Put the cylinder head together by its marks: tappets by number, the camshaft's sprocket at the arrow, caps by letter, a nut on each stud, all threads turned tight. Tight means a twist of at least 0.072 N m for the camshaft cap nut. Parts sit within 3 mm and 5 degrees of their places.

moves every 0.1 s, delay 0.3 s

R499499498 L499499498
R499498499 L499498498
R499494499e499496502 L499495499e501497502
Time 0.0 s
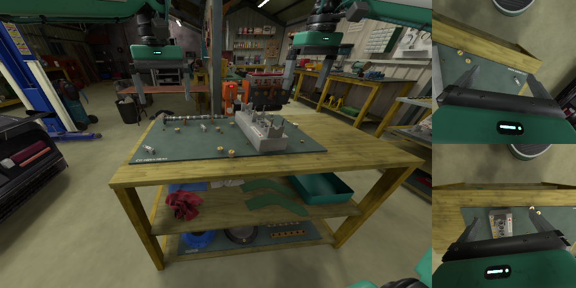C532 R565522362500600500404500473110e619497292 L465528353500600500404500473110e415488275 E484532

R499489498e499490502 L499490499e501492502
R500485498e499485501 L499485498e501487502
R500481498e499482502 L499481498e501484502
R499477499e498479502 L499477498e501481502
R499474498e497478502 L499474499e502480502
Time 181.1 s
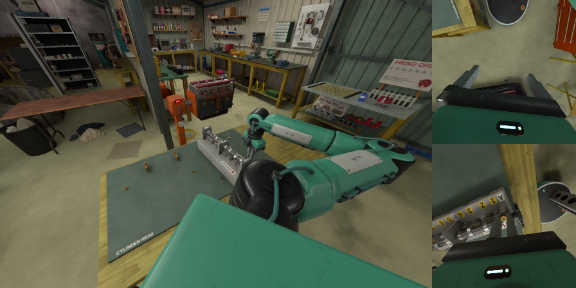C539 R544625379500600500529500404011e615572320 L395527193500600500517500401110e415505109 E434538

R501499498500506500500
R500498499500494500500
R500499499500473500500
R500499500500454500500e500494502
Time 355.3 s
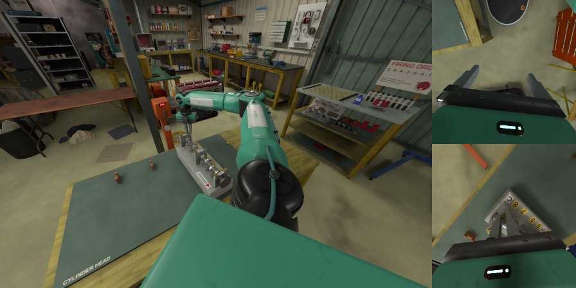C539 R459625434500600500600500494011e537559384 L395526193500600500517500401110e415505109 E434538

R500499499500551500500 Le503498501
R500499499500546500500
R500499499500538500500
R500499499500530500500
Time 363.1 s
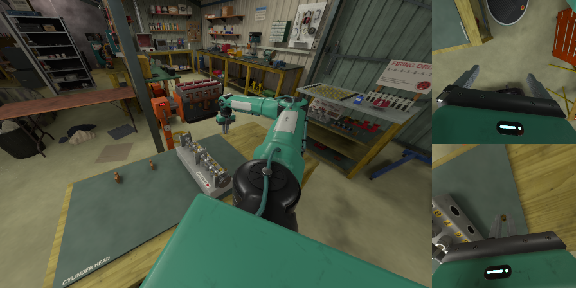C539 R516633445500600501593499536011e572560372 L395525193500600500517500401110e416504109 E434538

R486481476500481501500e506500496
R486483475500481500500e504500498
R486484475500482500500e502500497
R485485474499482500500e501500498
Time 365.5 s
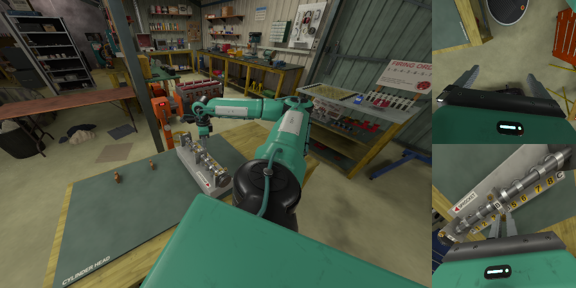C539 R485620397500600500483500599011e574560371 L395525193500600500517500401110e416504109 E434538

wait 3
R501499499
hold
hold
R501499499
hold
hold
R501500499
R501501499
R501503499e500504500 Le499500500
R500504498500500501500
R500503498
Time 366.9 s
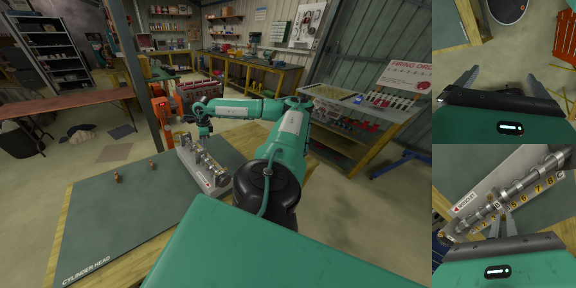C539 R485620397500600500483500599011e575560371 L395525193500600500517500401110e416504109 E434538

R501503498
R501503499
R501504499
hold
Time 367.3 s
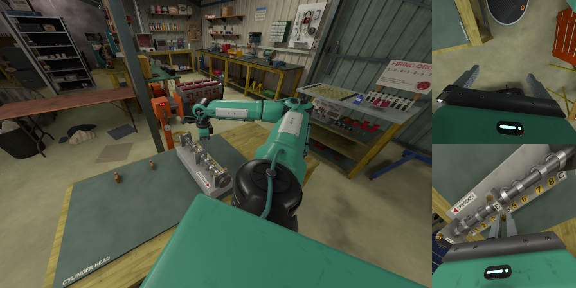C539 R485622396499600500483500599011e575561371 L395525193500600500517500401110e416505109 E434538

R501501499
hold
hold
R501501499500516500500
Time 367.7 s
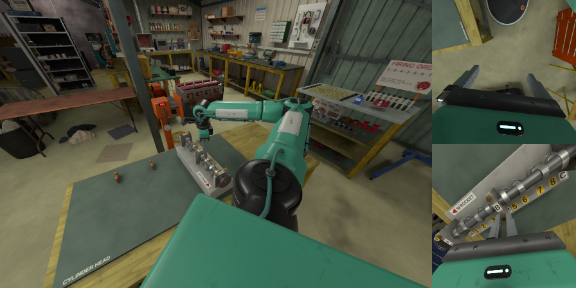C539 R485624397499600500483500599011e575561371 L395525193500600500517500401110e416505109 E434538

R501501499500532500500
R501501499499544500500
R501501499499551500500
R501501499500554500500
R501501499500555500500e499502502
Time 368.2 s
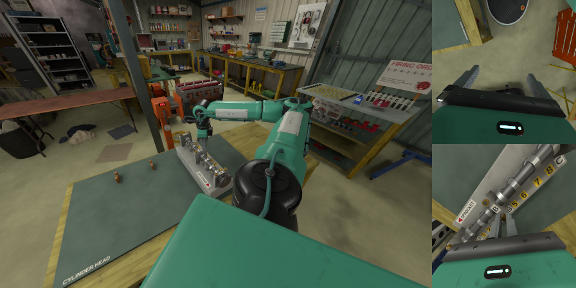C539 R485624397500600500513500599011e575561371 L395525193500600500517500401110e416505109 E434538

R501501499499555500500
R501501499499555500500
R501501499500555500500
R501501499500556500500
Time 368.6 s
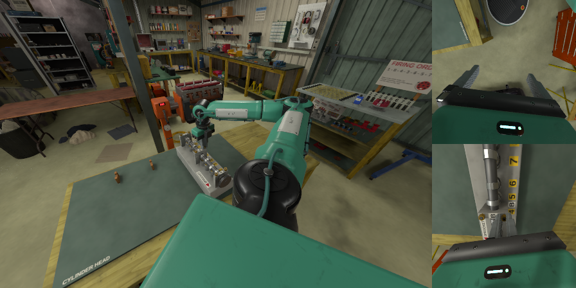C539 R485624397499600500571500570011e575560371 L395525193500600500517500401110e416504110 E434538

R501501499499555500500e499503501 Le500499500
R501500498499555500500
R501500499499555500500
R501500499499554500500
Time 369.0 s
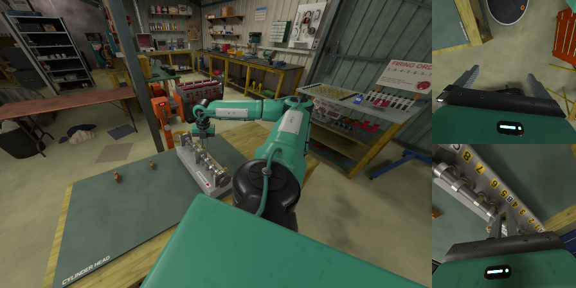C539 R485623397499600500599501489011e575560371 L395525193500600500517500401110e416504110 E434538

R500500499500549500500
R500500499500542500500
R500500499500530500500
R500500499500518500511
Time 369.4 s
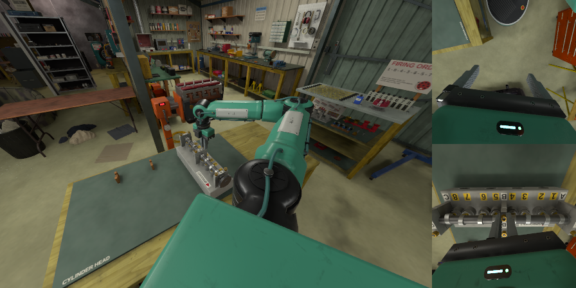C539 R485624397499600500564500423011e575560371 L395525193500600500517500401110e416504110 E434538

R500500499500506500500e499504501 Le500499501
R500500499500494500500
R500499499500473500500
R501499498500454500500
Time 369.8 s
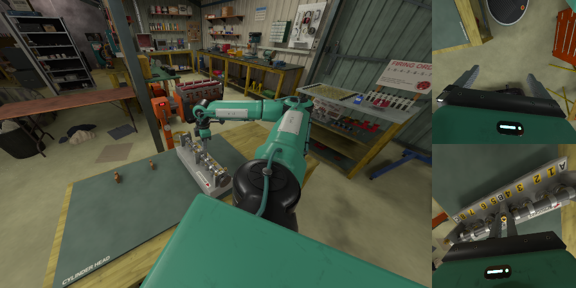C539 R485624397500600500531500405021e575560371 L395525193500600500517500401110e416504110 E434538

R501499498500444500500
R501499499500443500500
R500498499500442500500e499502501 Le499499501
R501499499501442500500
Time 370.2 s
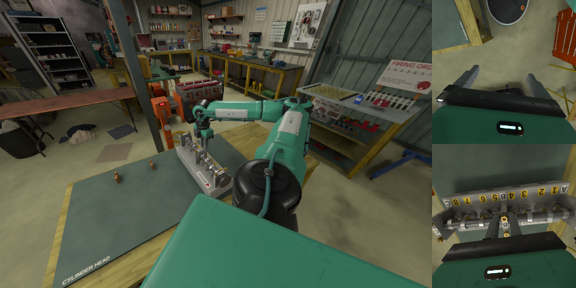C539 R485624396500600500569500428022e575561371 L395525193500600500517500401110e416504109 E434538

R500499499501443501500
R501499499500442500500
R501498499500442500500
R501499499500442500500e499501501
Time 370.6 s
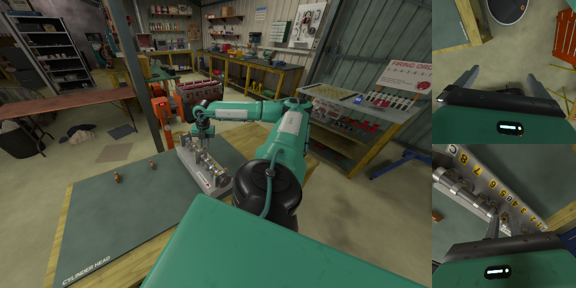C539 R485624396500600500600500502022e575561371 L395525193500600500517500401110e416504109 E434538

R500499499500442500500
R500499499501443500500
R501499499501442501500
R501499499500443501500e500502500 Le499499501
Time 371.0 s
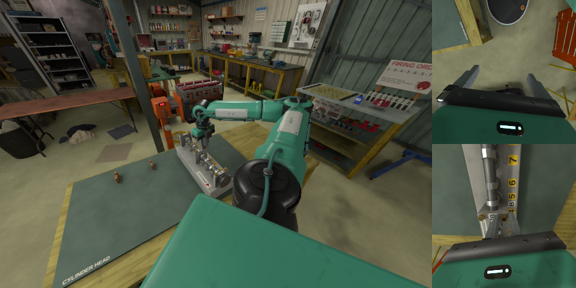C539 R485624397500600499565501576022e575560371 L395525193500600500517500401110e416504109 E434538

R501498499500443500500
R500498499500442500500
R501500498500442500500
R500499499501443500500
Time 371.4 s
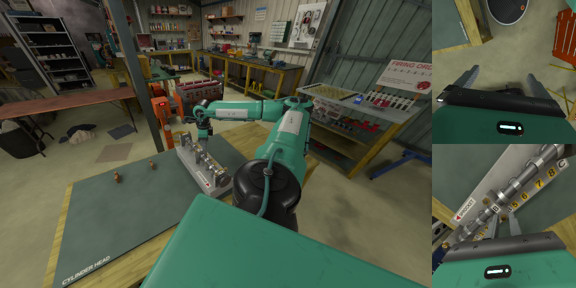C539 R485624397500600499488501599022e575560371 L395525193500600500517500401110e416504109 E434538

R501499499501442500500e499503500 Le499499501
R501498499500443500500
R501498499500442500500
R501500499500442500500
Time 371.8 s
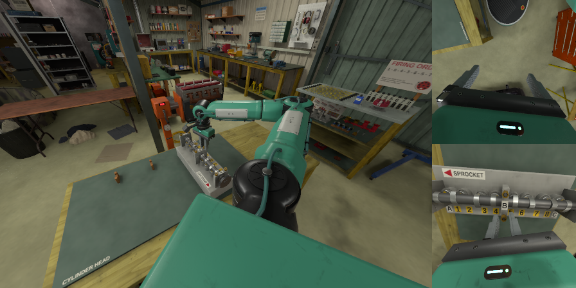C539 R485624397500600500425500566022e575560371 L395525193500600500517500401110e416504109 E434538

R500499498500442500500
R500499498500445500500
R500498499501454500500e499502501
R501499499501468500478
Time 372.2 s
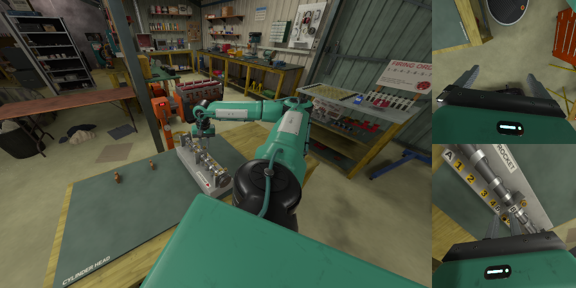C539 R485624397500600499402500479022e575560371 L395525193500600500517500401110e416504109 E434538

R501499499500483500500
R501498499
R501498499500499500500
hold
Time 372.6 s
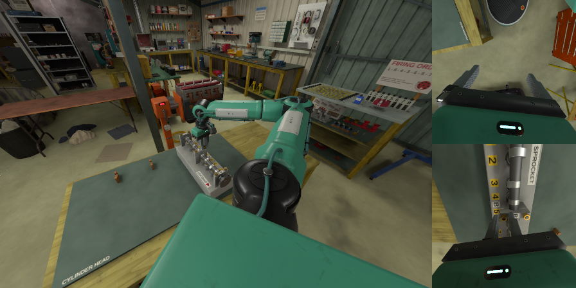C539 R485623397500600500430500429013e575560371 L395525193500600500517500401110e416504109 E434538

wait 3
R501498499500515500500
R501498499500532500500
R501498499500546500500
R501498499500553500500
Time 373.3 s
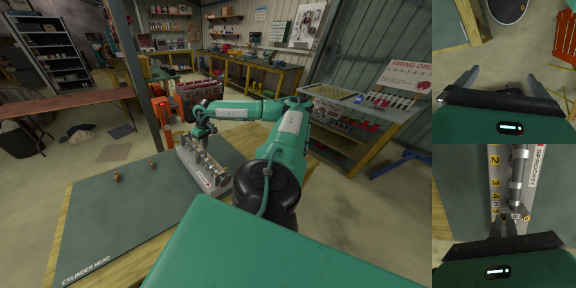C539 R485624396500600500432500427011e575560371 L395525193500600500517500401110e416504109 E434538

R501498499500557500500e499503501 Le499499501
R501498499500557500500
R501498499500558500500
R501498499500558500500
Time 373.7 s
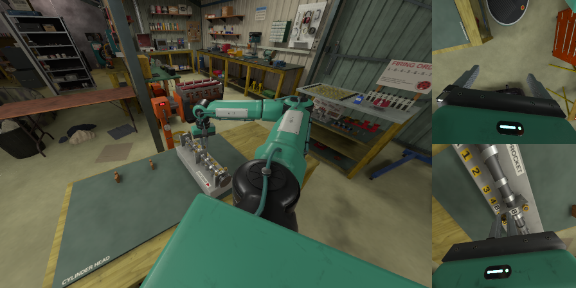C539 R485624396500600499402500478011e575559371 L395525193500600500517500401110e416504109 E434538

R501498499500558500500
R501498499500558500500e499502501 Le499499501
R501498499500558500500
R501498499499557500500
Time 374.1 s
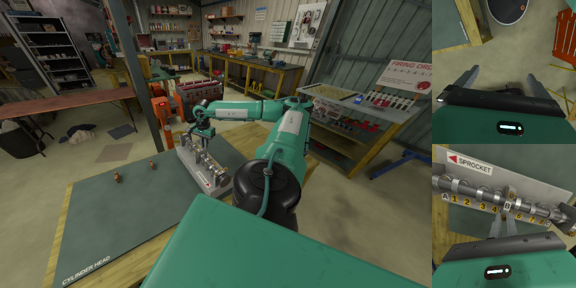C539 R486624397500600500418500557011e575560371 L395525193500600500517500401110e416504109 E434538

R501498499500558500500
R501498499500558500500
R501498499500557500500e499503500 Le499500500
R501498499500557500500
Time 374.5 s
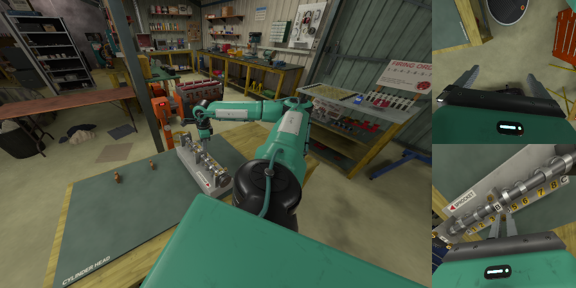C539 R486624396500600500477500597011e575560371 L395525193500600500517500401110e416504109 E434538

R501498499500558500500
R501498499500558500500
R501498499500558500500
R501498499500558500500e499501502
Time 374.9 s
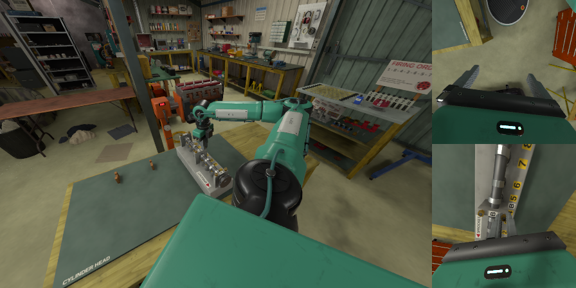C539 R486624396500600499556500583011e575561371 L395525193500600500517500401110e416504109 E434538

R501498499500558500500
R501497499500558500500
R501497499500558500500
R501497499500557500500e499502501 Le499499501
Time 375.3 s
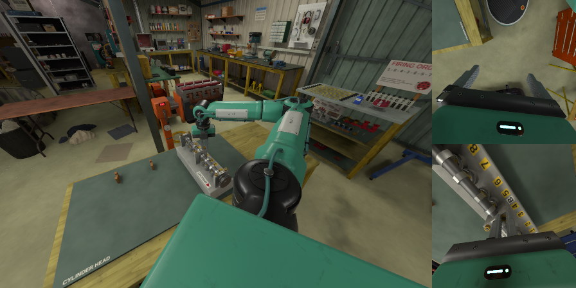C539 R486624396500600500600500504011e575560371 L395525193500600500517500401110e416504109 E434538

R501497499500551500500
R501497499500542500500
R501497499500530500500
R501497499500518500511
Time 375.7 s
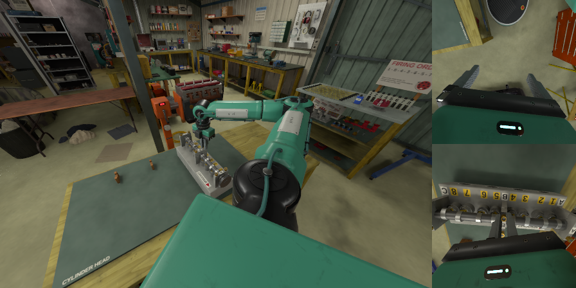C539 R486624396500600500570500429011e575560371 L395525193500600500517500401110e416504109 E434538

R501497499500506500500
R501497499500494500500
R501499499500473500500
R500500499500454500500
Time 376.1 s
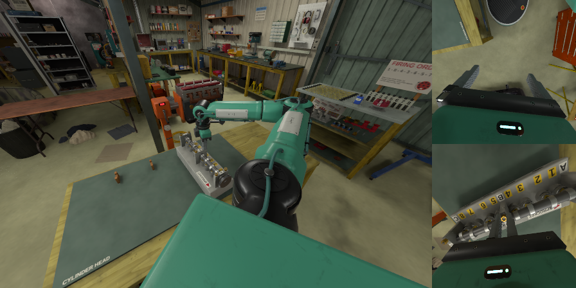C539 R486624396500600500532500405015e575560371 L395525193500600500517500401110e416504109 E434538

R500499499500444500500e498503501 Le499500500
R500499498500443500500
R501499499500442500500
R501499498501443500500
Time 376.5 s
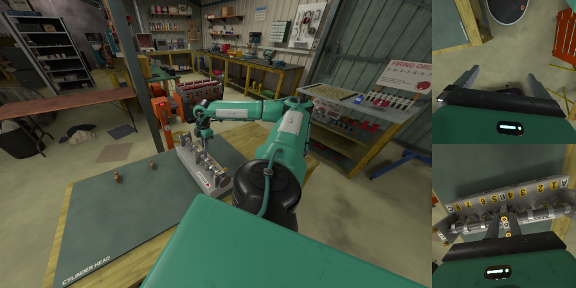C539 R486624397500600500554500416022e575560371 L395525193500600500517500401110e416504109 E434538

R501498499501442500500
R501499499500442500500e499501501
R500499499500442500500
R500499499500442501500
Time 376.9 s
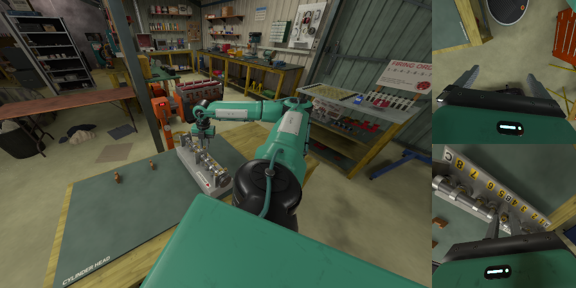C539 R485624397500600500600500492022e575561371 L395525193500600500517500401110e416505109 E434538

R501499499500442500500
R501499499501442500500e499502500 Le499499501
R500498499501443500500
R500498499500443500500
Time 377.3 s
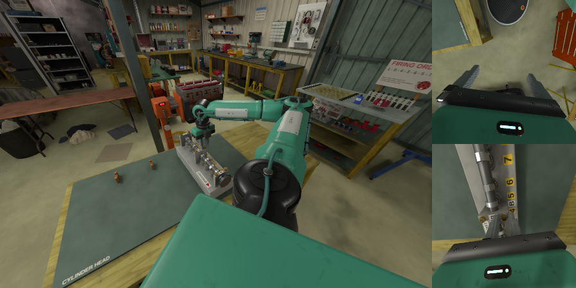C539 R485624397500600499573501568022e575560371 L395525193500600500517500401110e416504109 E434538

R501499498500442500500
R501499499500442500500
R501499499500442500500e500502500 Le499500500
R501499499500442500500
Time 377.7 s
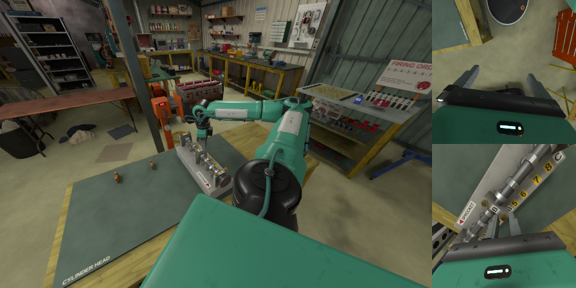C539 R485624397500600500499500600022e574560371 L395525193500600500517500401110e416505109 E434538

R500499499500442501500
R501499498500443500500
R501499499500442500500
R500499499500442500500e499502502
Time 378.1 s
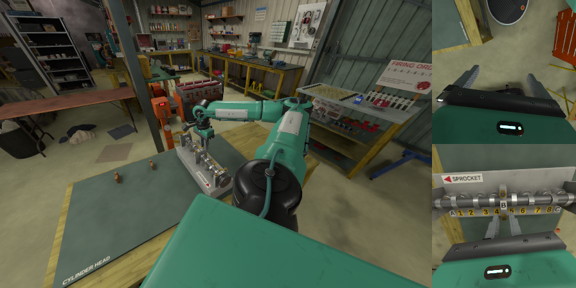C539 R485624397500600500425500566022e575561371 L395525193500600500517500401110e416505109 E434538

R500499499500442500500
R501499499501444500500
R501498499501454500500
R501499499500468500478
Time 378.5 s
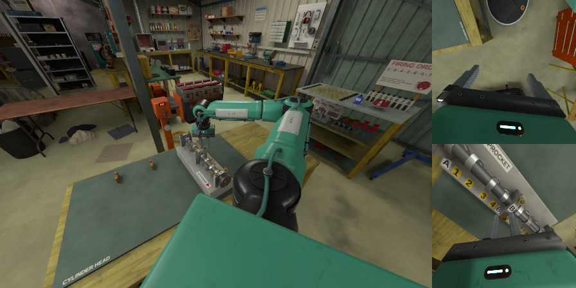C539 R485624397500600499401500490022e575560371 L395525193500600500517500401110e416505109 E434538

R500499498500483500500
R500500499500493500500
R501500499
hold
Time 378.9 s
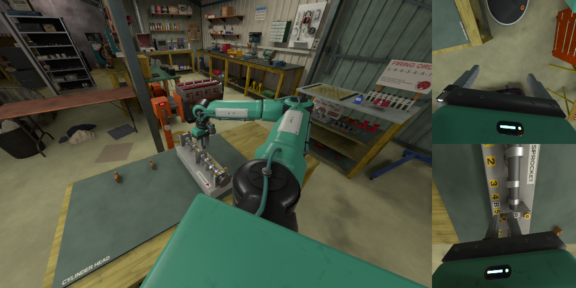C539 R485623397500600499428500431014e575560371 L395525193500600500517500401110e416504109 E434538

hold
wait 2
R501500499500516500500
R501500499500533500500e500503500 Le499499501
R501500499500547500500
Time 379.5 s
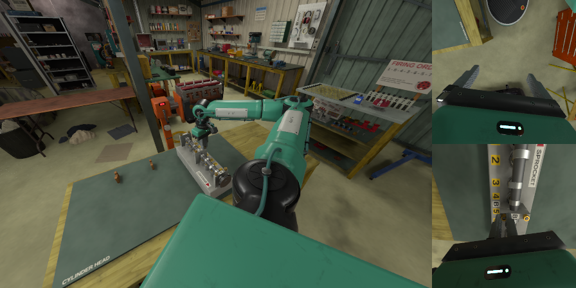C539 R485623397500600499432499427011e574560371 L395525193500600500517500401110e416504110 E434538

R501500499500553500500
R501500499500558500500
R501500499500558500500
R501500499500558500500e499503500 Le499499501
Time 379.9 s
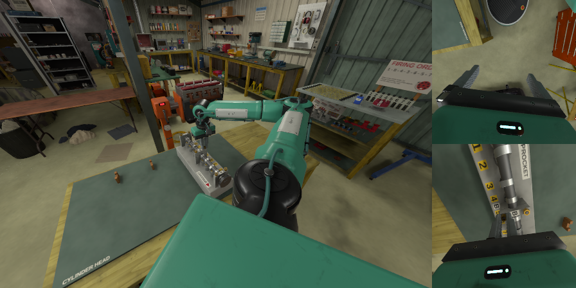C539 R485624397500600500409500458011e575560371 L395525193500600500517500401110e416505110 E434538

R501500499500558500500
R501500499500558500500
R501500499500558500500
R501500499500557500500
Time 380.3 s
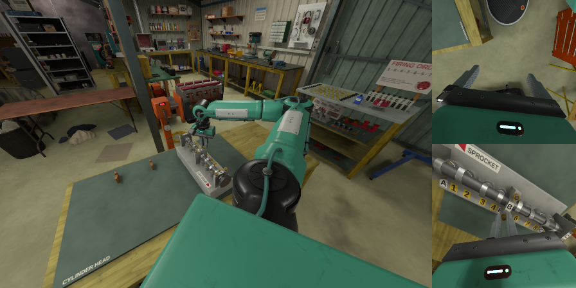C539 R485624397500600500408500538011e575560371 L395525193500600500517500401110e416505110 E434538

R501500499500557500500
R501499499500558500500e499502501
R501499499500558500500
R501499499500558501500
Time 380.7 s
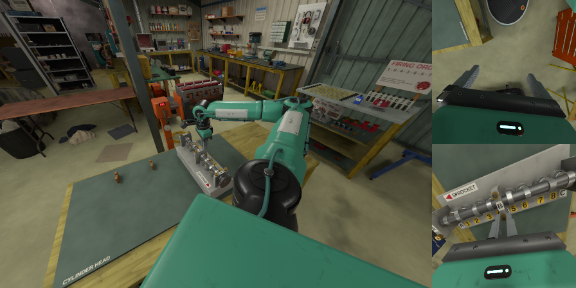C539 R485624397500600500466500594011e575560371 L395525193500600500517500401110e415505109 E434538

R501499499500558501500
R501499499500558500500e499502501 Le499499501
R501499499499557500500
R501499499499558500500
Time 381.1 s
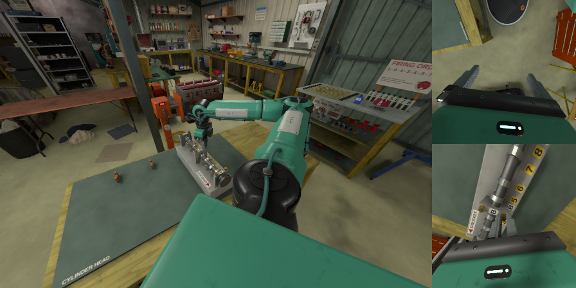C539 R486623396500600500537500593011e575560371 L395525193500600500517500401110e416504110 E434538

R501499499500557500500
R501499499500557500500
R501499499500558500500e498503501 Le499499501
R501499499500559500500
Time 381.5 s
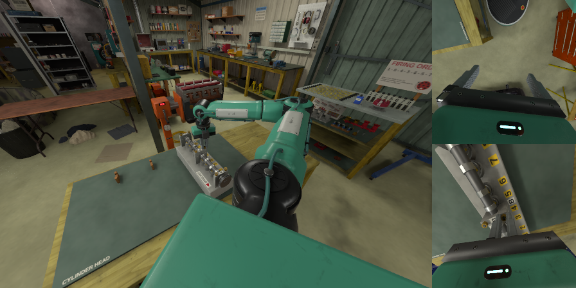C539 R485624396500600499594501534011e575560371 L395525193500600500517500401110e416505109 E434538

R501499499500557500500
R501499499499550500500
R501499499499542500500
R501499499500530500500
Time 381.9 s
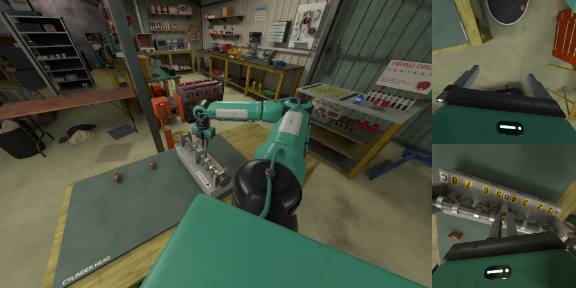C539 R486624396500600500588500453011e575561371 L395525193500600500517500401110e416505109 E434538

R501499499500517500511
R501499499500506500500
R501499499500494500500
R501499499500473500500
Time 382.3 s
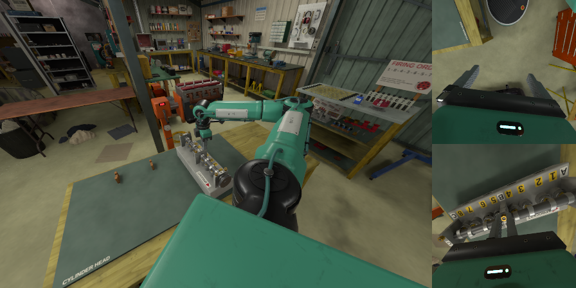C539 R485624396500600500536500407011e575560371 L395525193500600500517500401110e415505109 E434538

R500499499500454500500e498503501 Le499500500
R500499499501445500500
R500498499501443500500
R501499499501443500500
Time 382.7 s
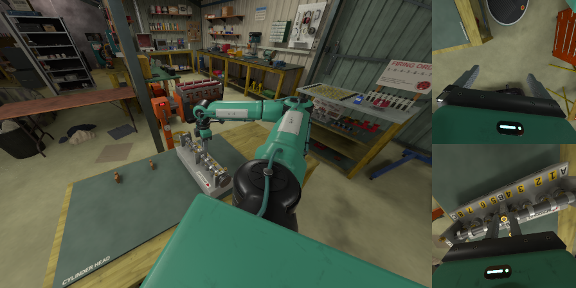C539 R486624397500600499546500411022e575560371 L395525193500600500517500401110e415505109 E434538

R501499499500442500500
R501499499500442500500e499501501
R500498499500442500500
R500498499500442500500
